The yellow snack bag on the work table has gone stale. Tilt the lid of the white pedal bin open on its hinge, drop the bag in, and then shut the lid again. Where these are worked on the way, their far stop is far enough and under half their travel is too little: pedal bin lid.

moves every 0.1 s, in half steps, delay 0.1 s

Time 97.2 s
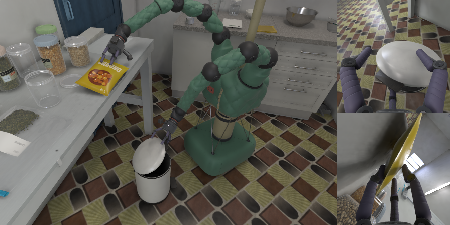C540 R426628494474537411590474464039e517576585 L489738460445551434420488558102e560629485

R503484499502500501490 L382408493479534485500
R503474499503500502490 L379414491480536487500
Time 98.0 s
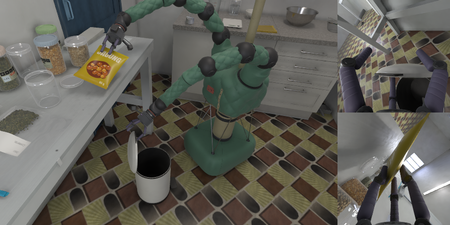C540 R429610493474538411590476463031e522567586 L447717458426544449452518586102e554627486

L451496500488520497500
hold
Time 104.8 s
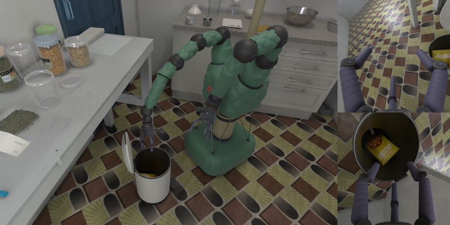C540 R477762470508589456546458422071e517648544 L549705443460547422412505548102e588594465

R498472541465510476500 L499496502
R499470547461510476500
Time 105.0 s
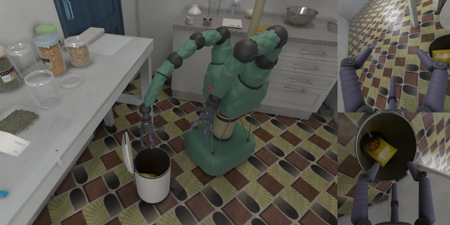C540 R477760473512584448541448425071e514648549 L549705443460547422412505548102e588594465

R498468546459512475503
R491466544458514474503
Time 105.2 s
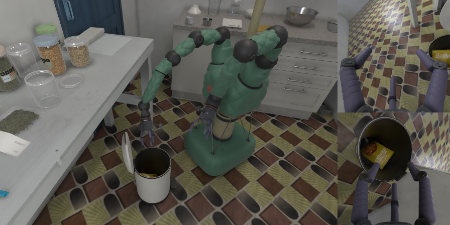C540 R477758477516577438535437431071e512647555 L549705443460547422412505548102e588594465

R485462540458516474505
R473456533460520477500
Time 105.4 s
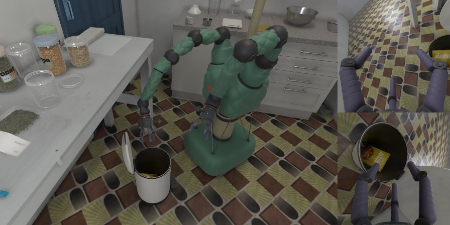C540 R476755480519568429526427437076e511649560 L549705443460547422412505548102e588594465

R464450524463526480505
R451446514467532482500
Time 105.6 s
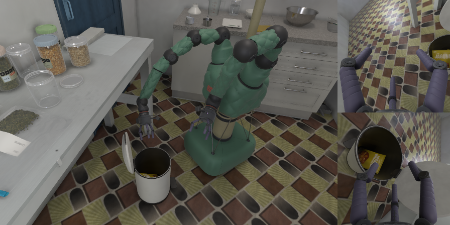C540 R473752483517558421518419444081e510651565 L549705443460547422412505548102e588594465

R443442505470536484506
R430438494472540488500
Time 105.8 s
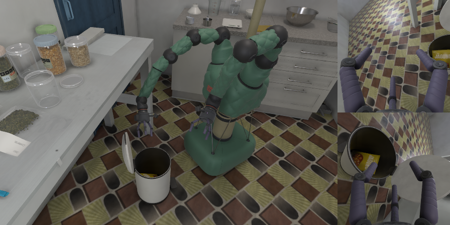C540 R468747483512550414508413451087e509651568 L549705443460547422412505548102e588594465

R421436486478542491506
R416436481481544493500
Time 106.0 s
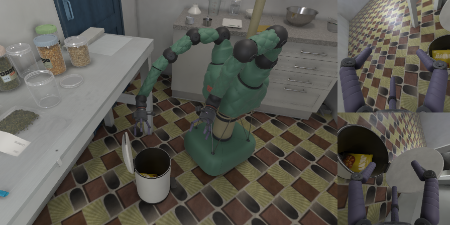C540 R462742482503544410500410456092e509650569 L549705443460547422412505548102e588594465

R413436474483546494507
R410436467484548495500
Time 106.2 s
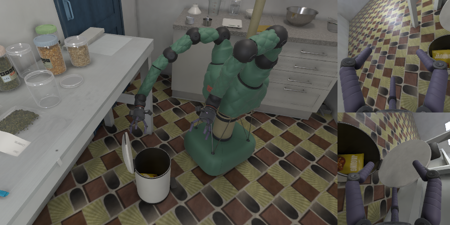C540 R454737480492539408492408461099e509649568 L549705443460547422412505548102e588594465

R414444456485546493500
R426464433489536495500
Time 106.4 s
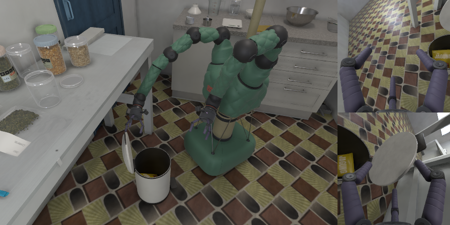C540 R447732477480535409486407467099e510648566 L549705443460547422412505548102e588594465

R451488416494522499492
R499506422498504511500
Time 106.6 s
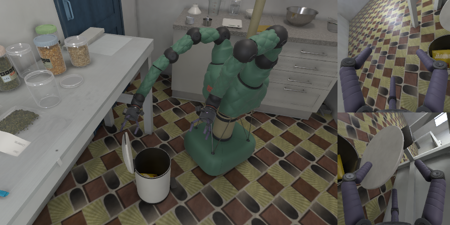C540 R441731471473533410482406471099e512651561 L549705443460547422412505548102e588594465

R545512443502492523486e522524464
R590514473507482535500e521490489
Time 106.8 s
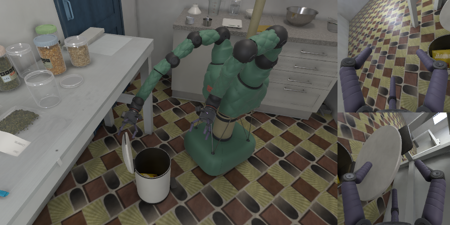C540 R443732465473532409487405470092e514654558 L549705443460547422412505548102e588594465

R618516491509478539493
R640526495510476541500
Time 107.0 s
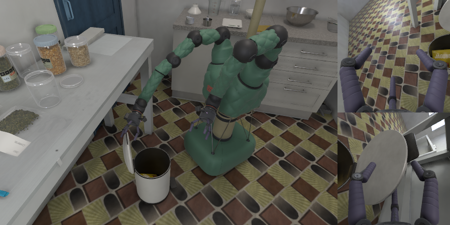C540 R450732465474531409499405469086e515651558 L549705443460547422412505548102e588594465

R651538492510476541500
R653546485509480539500
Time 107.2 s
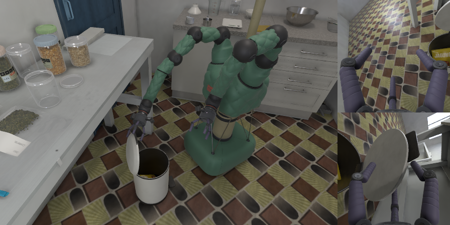C540 R462735464476529408513407467085e518650559 L549705443460547422412505548102e588594465

R650544482508484536506
R641542482506490536500
